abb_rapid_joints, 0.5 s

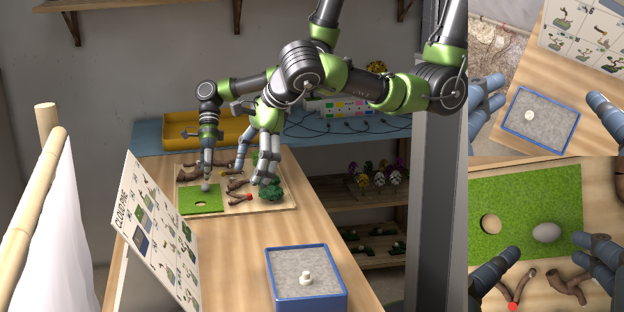R joints 37 10 67 41 -84 65, 474 -425 86, 12 -4 -99, -38 -93 -1, 53, tips 0 -36 146, 12 35 147, -12 35 147. L joints 1 11 101 39 -92 86, 608 160 311, 39 2 -92, -4 -100 -4, 85, tips 0 52 146, 12 -50 147, -12 -50 147. Torso joints 784. Base. Camera 1070 1118 734, -38 -86 -34, -90 43 -6
T_ROB_R: MoveAbsJ [37.4,10.2,66.6,40.7,-84.5,65.2], vmax, fine, tool0;
T_ROB_R: g_MoveTo 53.2;
T_ROB_R: Set_thumb [0.0,-35.8,145.5];
T_ROB_R: Set_index [11.5,34.6,146.6];
T_ROB_R: Set_middle [-11.5,34.6,146.6];
T_ROB_L: MoveAbsJ [0.9,11.2,101.1,39.4,-91.7,86.5], vmax, fine, tool0;
T_ROB_L: g_MoveTo 84.7;
T_ROB_L: Set_thumb [0.0,51.6,145.7];
T_ROB_L: Set_index [11.5,-50.3,146.8];
T_ROB_L: Set_middle [-11.5,-50.2,146.8];
Set_torso [783.6];
Set_base [0.0,0.0,0.0];

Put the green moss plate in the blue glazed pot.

T_ROB_R: MoveAbsJ [36.9,13.7,56.2,41.0,-79.0,61.2], vmax, fine, tool0;
T_ROB_R: g_MoveTo 53.0;
T_ROB_R: Set_thumb [0.0,-35.5,145.6];
T_ROB_R: Set_index [11.5,34.4,146.9];
T_ROB_R: Set_middle [-11.5,34.4,146.9];
T_ROB_L: MoveAbsJ [0.9,11.2,101.1,39.4,-91.7,86.4], vmax, fine, tool0;
T_ROB_L: g_MoveTo 84.9;
T_ROB_L: Set_thumb [0.0,51.9,145.7];
T_ROB_L: Set_index [11.5,-50.3,147.0];
T_ROB_L: Set_middle [-11.5,-50.3,147.0];
Set_base [0.1,-0.1,0.0];
